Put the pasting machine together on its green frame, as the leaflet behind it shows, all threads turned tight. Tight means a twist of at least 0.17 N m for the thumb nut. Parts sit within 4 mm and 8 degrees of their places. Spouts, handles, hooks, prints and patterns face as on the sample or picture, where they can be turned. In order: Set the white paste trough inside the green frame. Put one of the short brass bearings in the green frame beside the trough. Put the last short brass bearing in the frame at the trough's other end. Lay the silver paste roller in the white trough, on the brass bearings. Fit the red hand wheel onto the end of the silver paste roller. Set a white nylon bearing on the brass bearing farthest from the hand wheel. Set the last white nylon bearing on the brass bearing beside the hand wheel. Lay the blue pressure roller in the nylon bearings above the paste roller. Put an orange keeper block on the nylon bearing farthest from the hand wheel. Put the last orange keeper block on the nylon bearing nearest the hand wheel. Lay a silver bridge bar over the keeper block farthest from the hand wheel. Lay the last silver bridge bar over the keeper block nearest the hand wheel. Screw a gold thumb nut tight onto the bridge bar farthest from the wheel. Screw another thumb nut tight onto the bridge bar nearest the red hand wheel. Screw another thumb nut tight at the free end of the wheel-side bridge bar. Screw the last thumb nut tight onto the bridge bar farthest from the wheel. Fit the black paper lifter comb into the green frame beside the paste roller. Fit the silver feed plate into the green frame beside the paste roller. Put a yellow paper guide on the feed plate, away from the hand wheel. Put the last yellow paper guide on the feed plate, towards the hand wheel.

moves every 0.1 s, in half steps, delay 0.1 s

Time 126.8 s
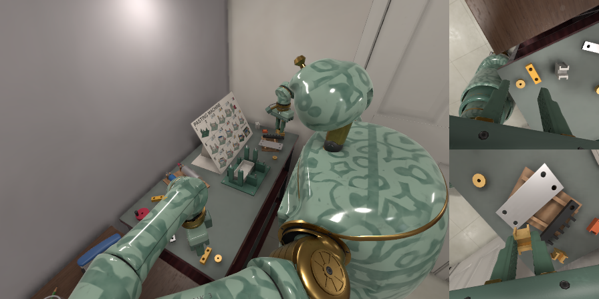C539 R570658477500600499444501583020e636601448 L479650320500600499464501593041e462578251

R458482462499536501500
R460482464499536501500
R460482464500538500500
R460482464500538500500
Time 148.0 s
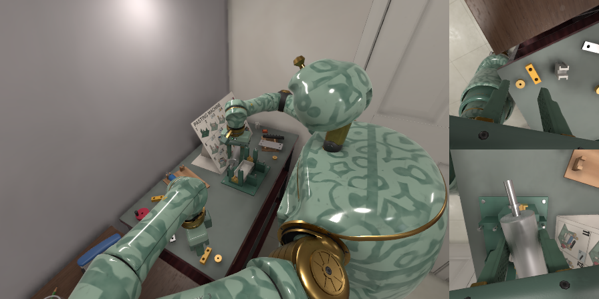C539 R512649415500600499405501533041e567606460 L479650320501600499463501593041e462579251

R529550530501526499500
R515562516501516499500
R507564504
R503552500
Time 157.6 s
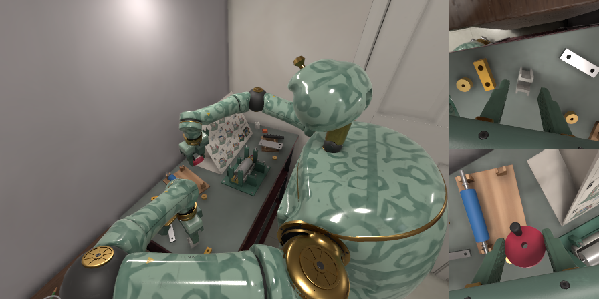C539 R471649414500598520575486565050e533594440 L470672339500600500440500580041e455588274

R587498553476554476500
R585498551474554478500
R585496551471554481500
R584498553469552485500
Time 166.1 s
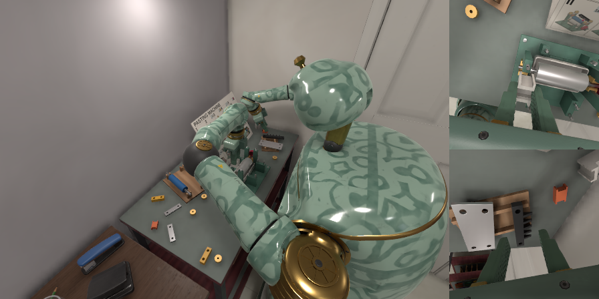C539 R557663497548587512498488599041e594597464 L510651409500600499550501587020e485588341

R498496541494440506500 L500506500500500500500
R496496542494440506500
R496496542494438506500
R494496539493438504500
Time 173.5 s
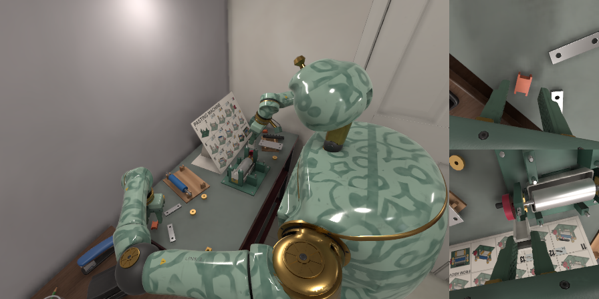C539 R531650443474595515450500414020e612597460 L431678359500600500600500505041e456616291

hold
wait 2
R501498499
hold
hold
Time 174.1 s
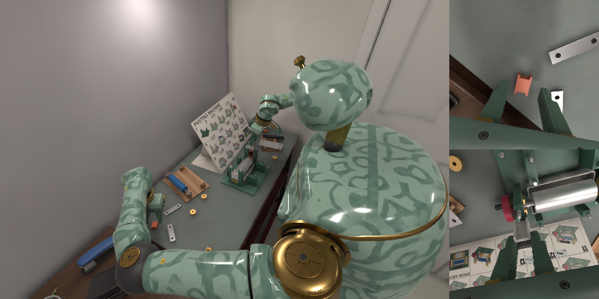C539 R530651443474595515449500414020e612598460 L431678359500600500600500505041e456616291

hold
R500502500501498501500
R500506500 L501498499
R500512500500498503500
R500518500
R501532499
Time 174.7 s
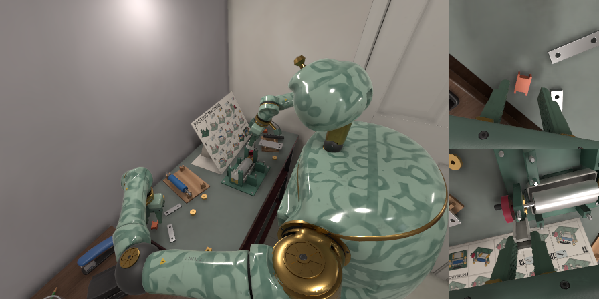C539 R530653444473595515451499413020e613598460 L431678359500600500600500505041e456616291

R501544499
R500548500
R500544500
R501530499
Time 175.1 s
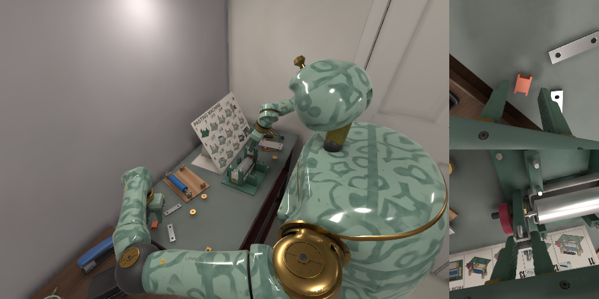C539 R530661444473595515451499413020e612600461 L431678359500600500600500505041e456616291

R501516499
hold
hold
hold
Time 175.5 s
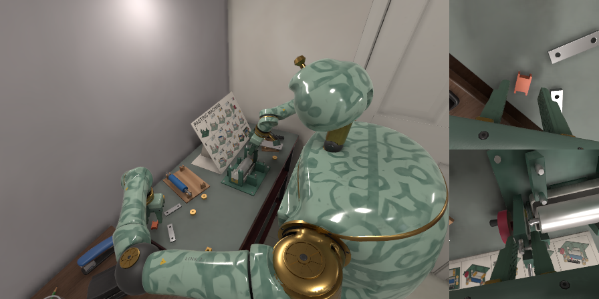C539 R530665444472595515450499413020e612601461 L431678359500600500600500505041e456616291

R500500500
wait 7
R500500500500500500510
R500500500500500500508
hold
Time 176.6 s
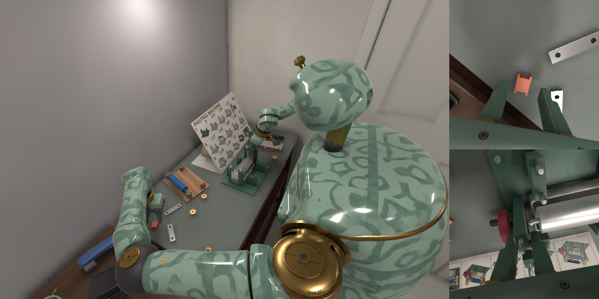C539 R530666444473595515451499413030e612601461 L431678359500600500600500505041e456616291

R501498499
R501492499
R501474499
R499454499
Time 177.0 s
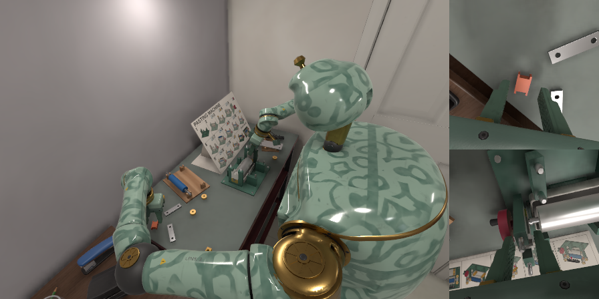C539 R530664444473595515451499413028e612601461 L431678359500600500600500505041e456616291

R492442494
R479444490500502497523
R452458476497506494500
R426474463496508493500 L500500500
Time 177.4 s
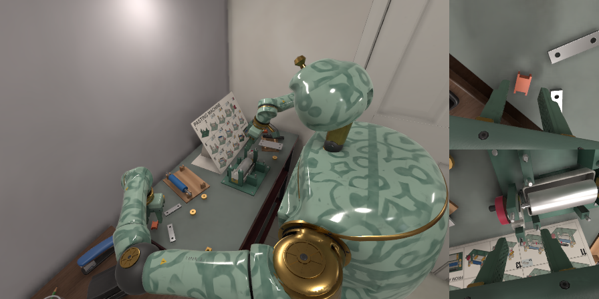C539 R527653442474595515450500414051e610598461 L431678359500600500600500505041e456616291

R409490454496508493500
R405502450496508493500
R403508449493508493500
R402510450492510491500e372490474
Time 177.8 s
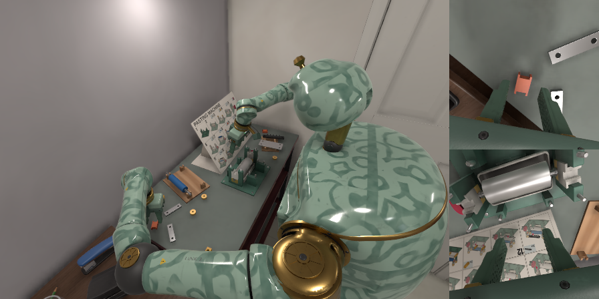C539 R508652432481597513444500417051e583594463 L431678359500600500600500505041e456616291

R402512450493510490500
R403512449493510493500
R403512449493510493500
R402510450492512491500
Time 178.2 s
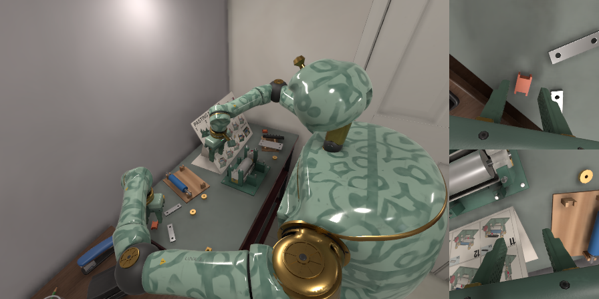C539 R486654422489599509438500422051e556593456 L431678359500600500600500505041e456616291

R402512450492512491500
R402512450493510493500
R403516451493508496500
R406524454493508496500
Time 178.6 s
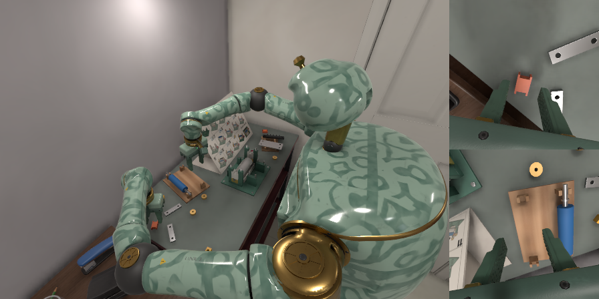C539 R465656410497600504432501427051e534594440 L431678359500600500600500505041e456616291

R419536462494506497500
R438544471497506497500
R466542485
R486534497499502501500
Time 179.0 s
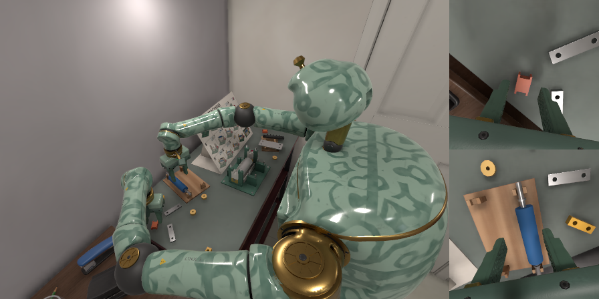C539 R449664402501600499428501430051e519601420 L431678359500600500600500505041e456616291

R497520503
R500506503
hold
R501500501
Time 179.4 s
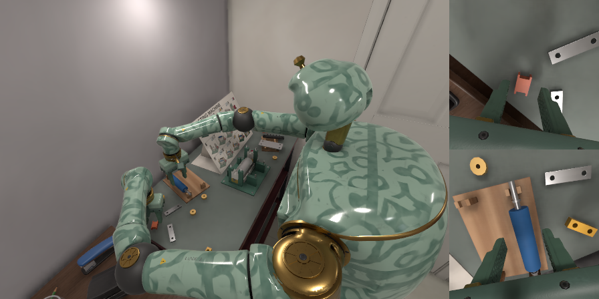C539 R448668402501600499428500431051e518604417 L431678359500600500600500505041e456616291

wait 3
R501500501
hold
hold
R500500500
R501514499
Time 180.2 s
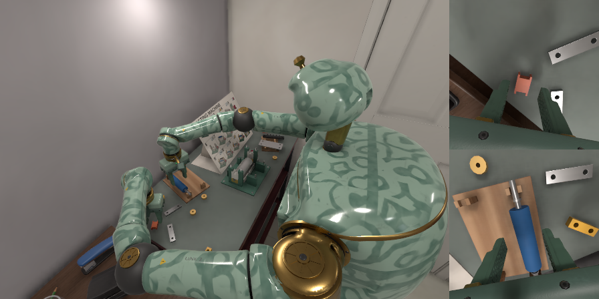C539 R448668403501600499428500431051e518604417 L431678359500600500600500505041e456616291

R501528499501500501500
R500536500
R501536499
R501528499
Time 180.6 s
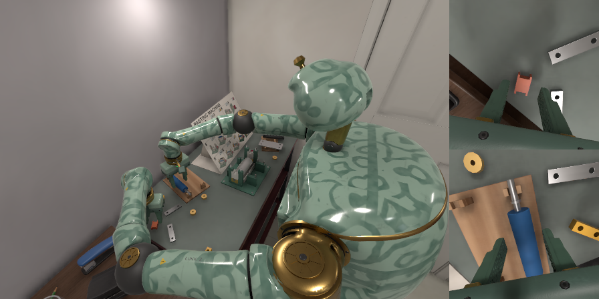C539 R448673403500600500428500431051e518607416 L431678359500600500600500505041e456616291

R501518499
hold
hold
R500498500
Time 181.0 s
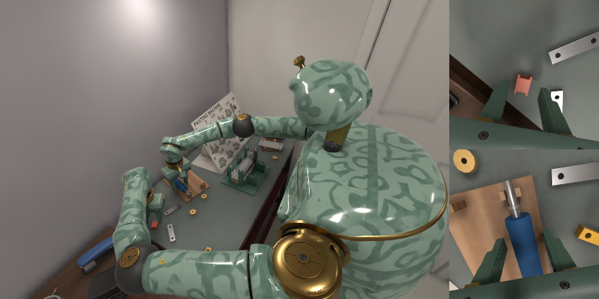C539 R448678402500600499428500431051e518610415 L431678359500600500600500505041e456616291

R500498500500500500471
hold
hold
hold
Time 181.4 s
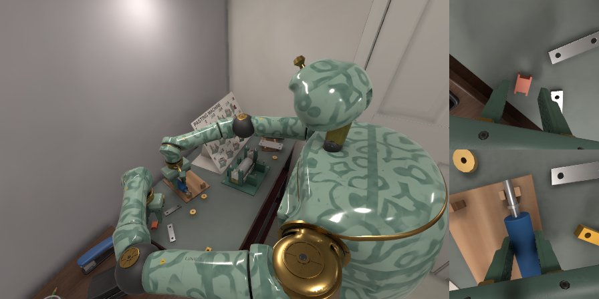C539 R448678403500600499428500431029e518610415 L431678359500600500600500505041e456616291

R501486501
R501464501500500500492
R501436499
R501414499
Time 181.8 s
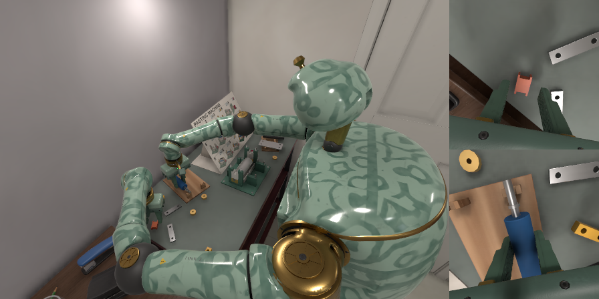C539 R448673403500600499428500431029e518608416 L431678359500600500600500505041e456616291

R510410499501506499500
R526422498501514499500e515460533
R547442497500524500500e527472554
R569462497500532500500
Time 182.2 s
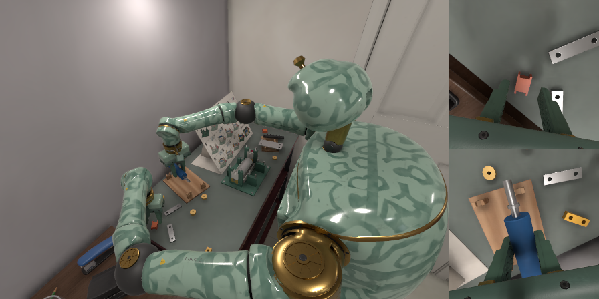C539 R452656402500600500423500436029e520597421 L431678359500600500600500505041e456616291

R584476497499536499500
R586486497499538499500
R581492500499538499500
R578496503499538499500
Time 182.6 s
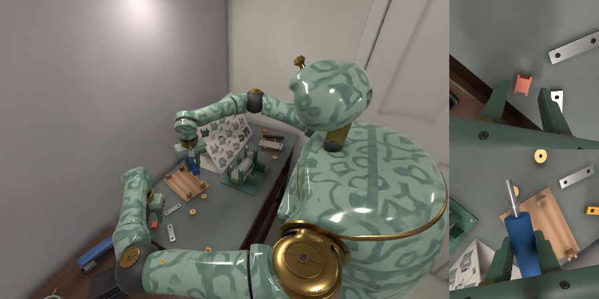C539 R469651402500600500409500459029e530594436 L431678359500600500600500505041e456616291

R578496509499540499500
R575496514500540500500
R572494517500538500500
R572496520500538497500
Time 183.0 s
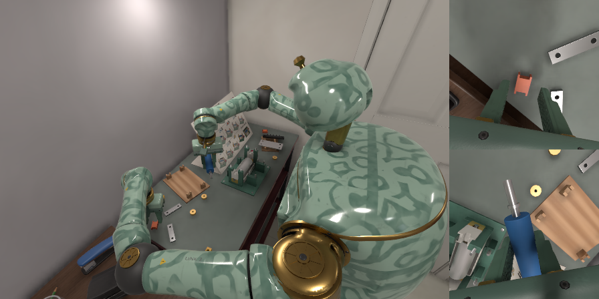C539 R485650404500600500401500486029e541595446 L431678359500600500600500505041e456616291

R570496524500538497500
R567496530499538499500
R570496535499540499500
R570496541500540500500
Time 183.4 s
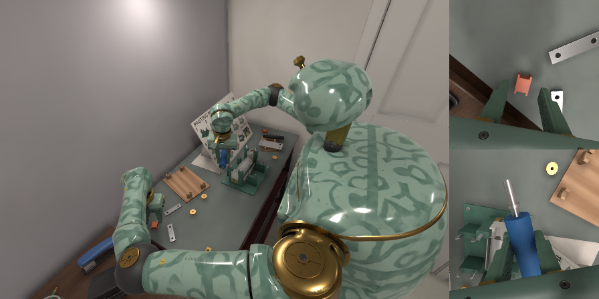C539 R499650410500600499401500515029e553596455 L431678359500600500600500505041e456616291

R570500544501536499500
R570508547501534499500
R559522541500532500500
R542540529499526499500
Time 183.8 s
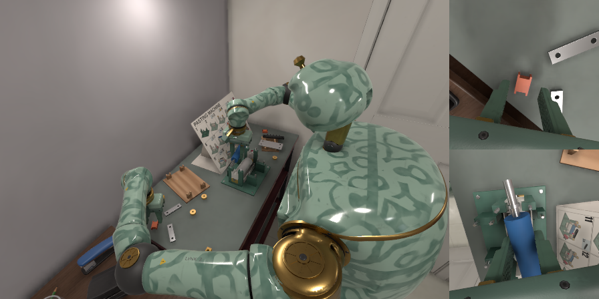C539 R514651419500600500409500541029e570598461 L431678359500600500600500505041e456616291

R525546517500516497500
R511540506501508499500
R503526500
hold
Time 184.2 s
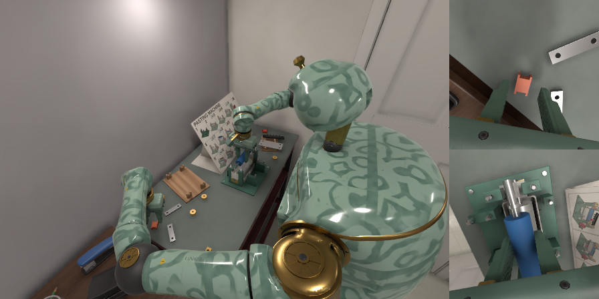C539 R518660422501600499414501550029e578603463 L431678359500600500600500505041e456616291

R501502499
hold
hold
R501500499
R501504499
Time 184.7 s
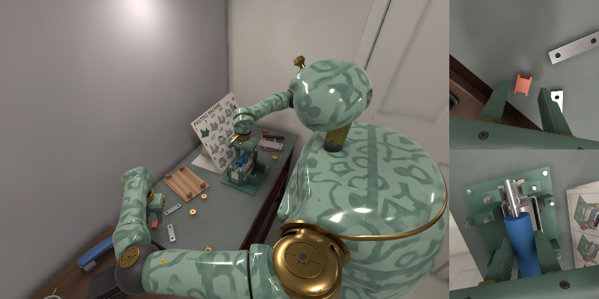C539 R518661422501600500413501550029e578603463 L431678359500600500600500505041e456616291

R500508500
R500510500
R500510500
R501510499
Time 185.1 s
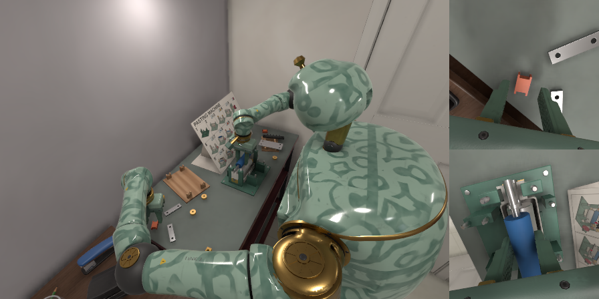C539 R518663422501600499413501550029e578604463 L431678359500600500600500505041e456616291

R501510499
R501510499
R500508500
R500508500
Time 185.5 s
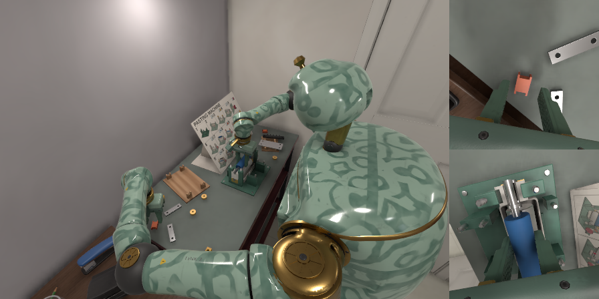C539 R518666422501600500413501550029e578606463 L431678359500600500600500505041e456616291

R501508499
R501506499
hold
hold
R500502500500500500510 L500516500499498501500
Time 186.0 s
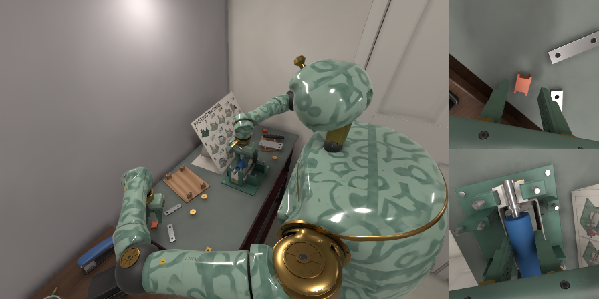C539 R518667422501600500413501550029e578606463 L431678359500600500600500505041e456616291

R500498500500500500508 L499530499
R501478499 L499532499
R503454500 L499524499501500501471
R503440503500502500500 L500512500
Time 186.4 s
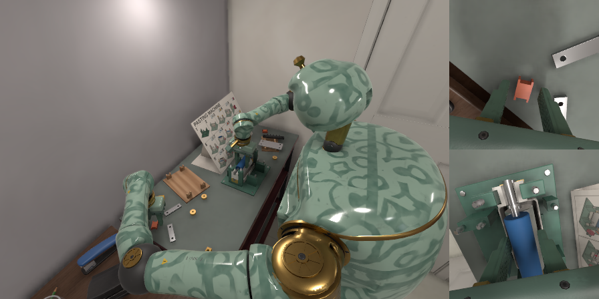C539 R518665422501600499413501550037e578606463 L431683359500600499600500505041e457619292

R505436509500504500500 L503500500
R512448527500508500500 L504484501500498500500
R522464549500514500504 L510462504500494500500
R534484573500520500500 L527444516500488500500
